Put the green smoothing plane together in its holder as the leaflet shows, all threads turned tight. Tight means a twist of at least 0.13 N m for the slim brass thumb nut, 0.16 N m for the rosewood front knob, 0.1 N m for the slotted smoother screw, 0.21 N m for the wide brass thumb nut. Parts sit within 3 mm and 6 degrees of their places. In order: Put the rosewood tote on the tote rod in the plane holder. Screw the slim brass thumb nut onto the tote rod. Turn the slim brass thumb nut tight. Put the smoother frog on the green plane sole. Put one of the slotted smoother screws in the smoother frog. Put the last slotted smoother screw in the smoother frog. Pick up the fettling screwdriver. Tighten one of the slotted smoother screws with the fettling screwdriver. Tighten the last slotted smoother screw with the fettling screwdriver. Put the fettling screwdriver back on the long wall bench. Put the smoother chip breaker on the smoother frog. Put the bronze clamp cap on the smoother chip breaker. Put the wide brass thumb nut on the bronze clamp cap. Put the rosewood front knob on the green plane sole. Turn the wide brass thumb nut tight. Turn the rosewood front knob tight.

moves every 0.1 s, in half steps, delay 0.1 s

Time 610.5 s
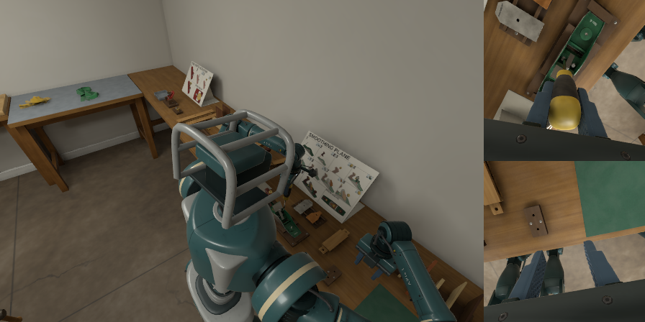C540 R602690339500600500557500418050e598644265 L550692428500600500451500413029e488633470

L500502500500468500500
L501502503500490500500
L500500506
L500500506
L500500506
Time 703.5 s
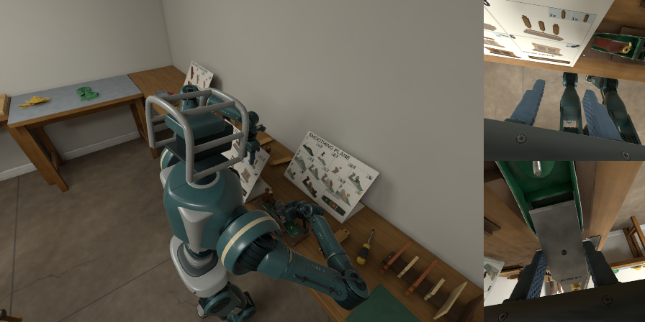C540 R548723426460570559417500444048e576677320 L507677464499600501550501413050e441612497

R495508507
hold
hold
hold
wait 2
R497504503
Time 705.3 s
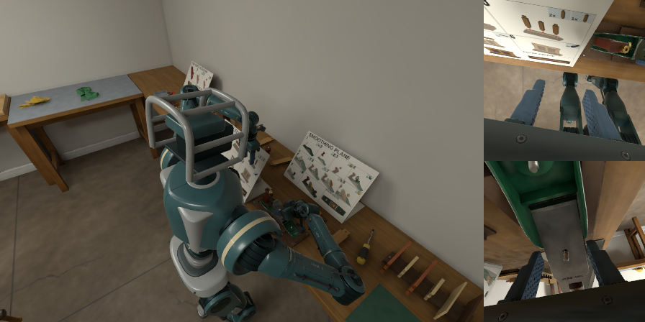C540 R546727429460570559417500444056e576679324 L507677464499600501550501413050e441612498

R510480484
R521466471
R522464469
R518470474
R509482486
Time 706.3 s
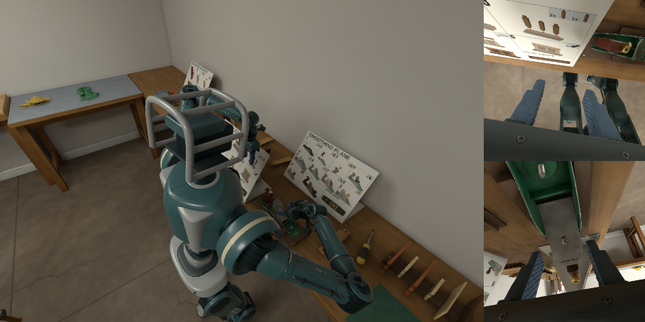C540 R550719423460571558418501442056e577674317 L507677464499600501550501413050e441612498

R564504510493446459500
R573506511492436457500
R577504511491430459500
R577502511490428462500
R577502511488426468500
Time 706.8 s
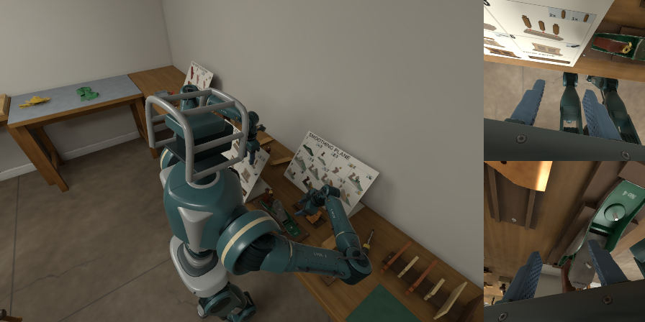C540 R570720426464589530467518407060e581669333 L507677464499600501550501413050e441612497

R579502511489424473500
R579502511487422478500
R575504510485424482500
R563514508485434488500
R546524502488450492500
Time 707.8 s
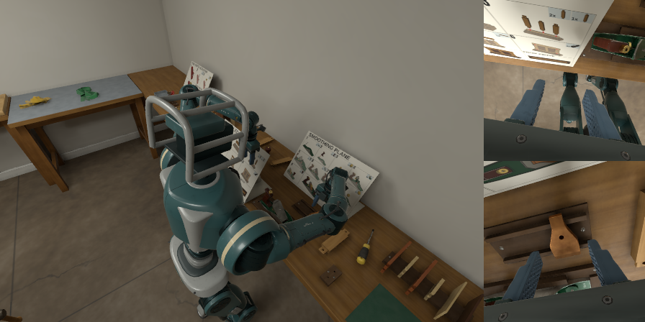C540 R594727427478597486555500416060e574661369 L507677464499600501550501413050e441612497

hold
R494524500500498500496
R488546498500496500500
R486550497
R491540495
R495524496
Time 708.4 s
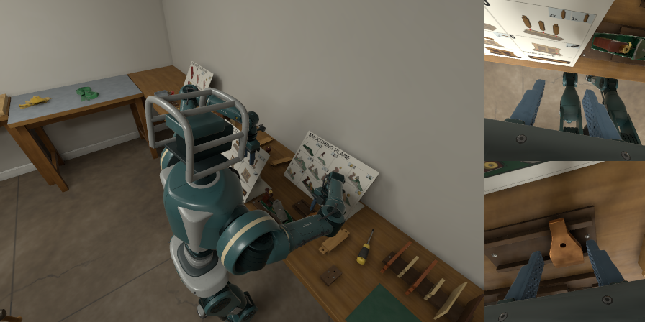C540 R592735427478597486556500417056e573665369 L507677464499600501550501413050e441612498

hold
hold
R500500500500500500460
R500500500500500500460
R500500500500500500460
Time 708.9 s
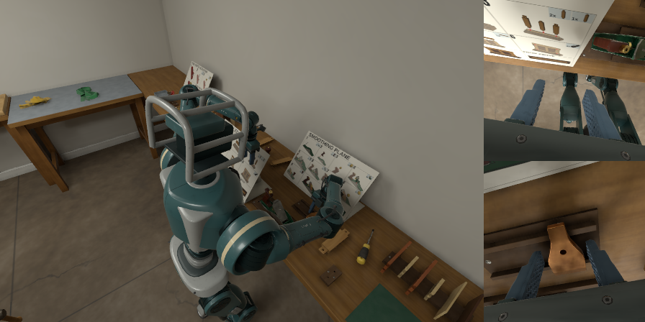C540 R592738427479597486556500417051e572666369 L507677464499600501550501413050e441612498

R500500500500500500490
R500500500500500500490
R500500500500500500490
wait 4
R498474499
R498450499498504499500
R494448498496522499500
R486460497495546496500
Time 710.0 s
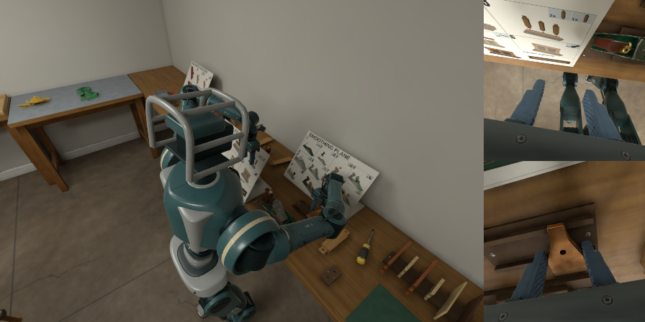C540 R591731427479597486553499415045e575663366 L507677464499600501550501413050e441612497

R480474495491568495500
R474486495489584494500
R472494494489590496500
R474494495489592496500
R474494495488592498500
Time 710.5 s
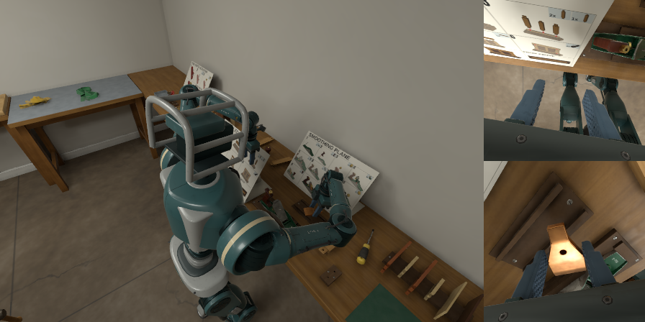C540 R586726425477597493493491401045e578663358 L507677464499600500550501413050e441612498

R472494494489590500500
R473492492488590504500
R473492492487592506500
R474492495487592506500
R474494495487590508500
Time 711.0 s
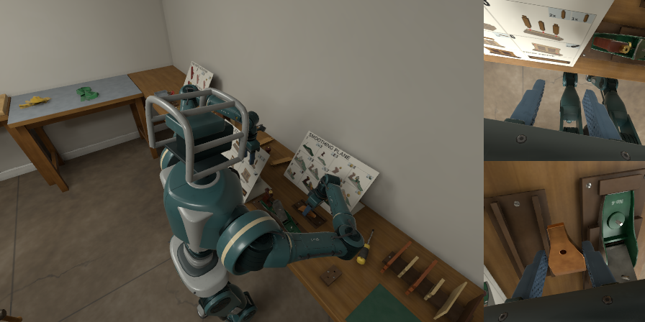C540 R578725424475597504420482442045e581664348 L507677464499600500550501413050e441612498

R474494495485590512500e505498474
R473492492485590512500
R473492492485590514500
R474492495486590516500
R474492495485588518500
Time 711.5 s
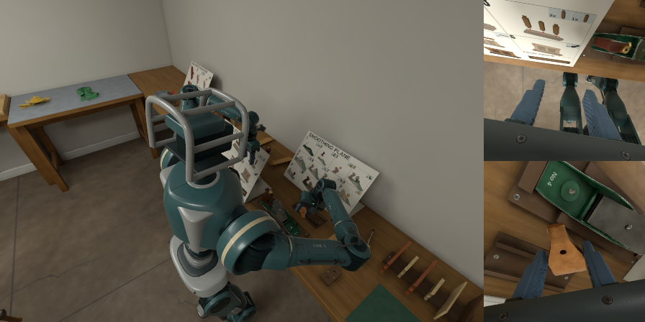C540 R570723422474595516410470533045e582665339 L507677464499600501550501413050e441612498

R474492495484588520500
R473494492486588522500
R475492493485588524500
R474492495484586526500
R474492495484586528500
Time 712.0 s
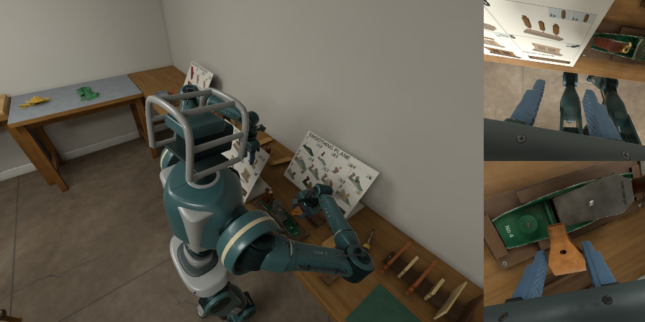C540 R564721421473593525464465587045e582666333 L507677464499600501550501413050e441612498

R472492494484586528500
R475492493483584530500
R475492493483584534500
R474492495483582534500
R473498499484576533500
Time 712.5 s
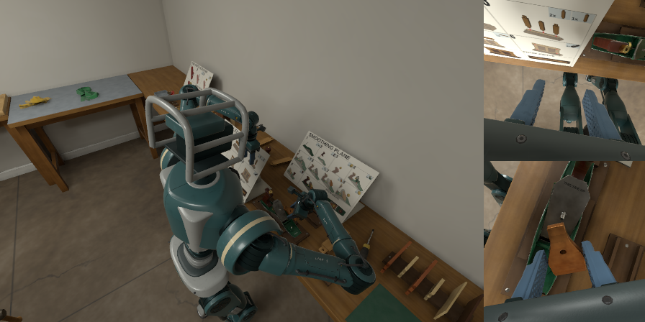C540 R557719420472589536547480586045e580669326 L507677464499600501550501413050e441612498

R475504504487566529500
R477514511491540518500
R481522519
R489516513e500504517
R496504505
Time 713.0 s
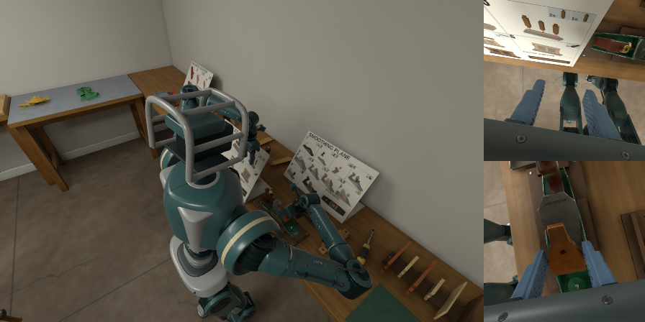C540 R550722422472587541583500556045e579673326 L507677464499600501550501413050e441612497

hold
hold
R500504506501500503500
R497508514
R495508513
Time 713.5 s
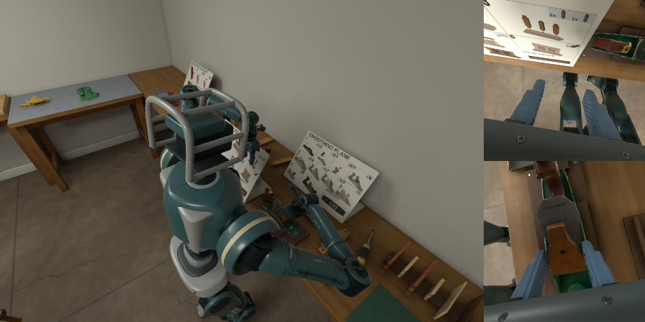C540 R550724424471586542583501556045e579673328 L507677464499600501550501413050e441612497

R495506509
R496506505
R496506505
hold
R499500502
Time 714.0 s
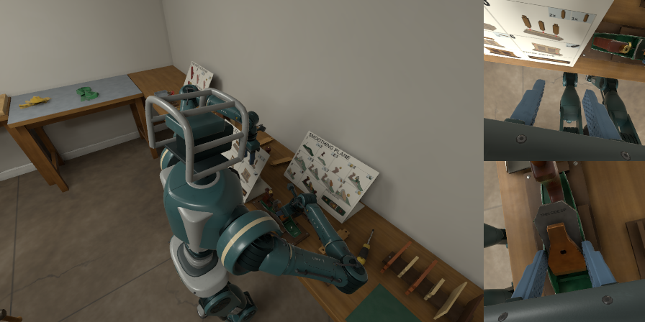C540 R549726425471586542583501556045e578674329 L507677464499600501550501413050e441612497

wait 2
R499502504
R496506505
R495508507
R495508507500502500500
hold
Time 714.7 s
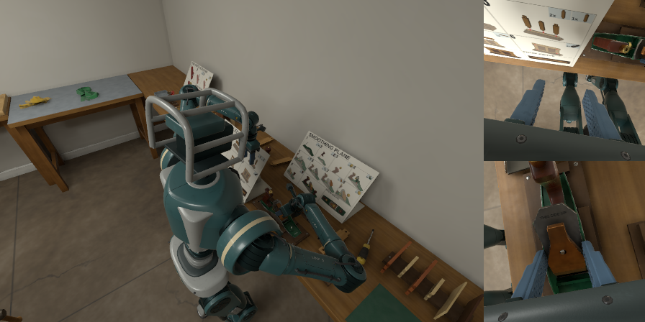C540 R548727426471586542583501556045e578675331 L507677464499600501550501413050e441612497

hold
hold
R499504502500500500510
R499504502500500500509
hold
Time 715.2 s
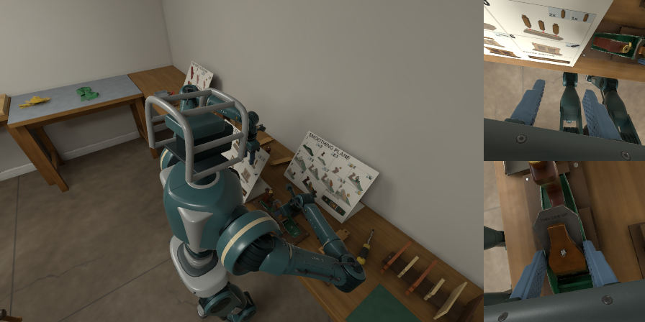C540 R547727426471586542583501556052e578676331 L507677464500600501550501413050e441612497

hold
R509492499
R517472489
R518458481
R514458478
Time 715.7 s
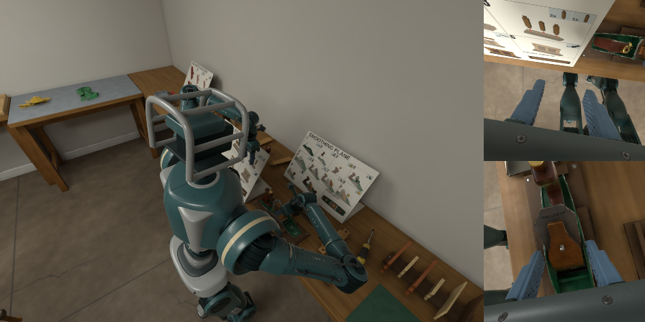C540 R549723425472586542583500555054e579674329 L507677464499600500550501413050e441612498

R510470484
hold
R501498498
hold
hold
R506486500506466483500
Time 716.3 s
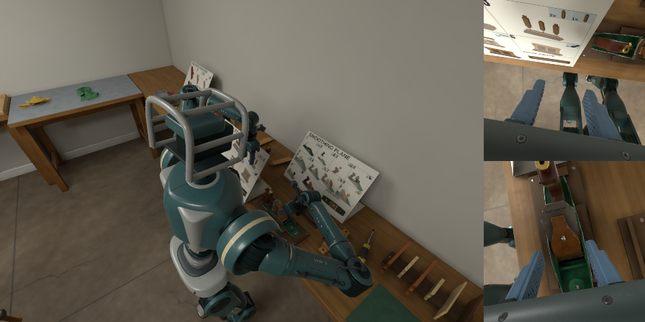C540 R551718422472586542583500555054e580671326 L507677464499600501550501413050e441612497

R512470502515434465500
R514464503519422460500e513464517
R515466501516420461500
R515466501516420461500
R514466503515420463500
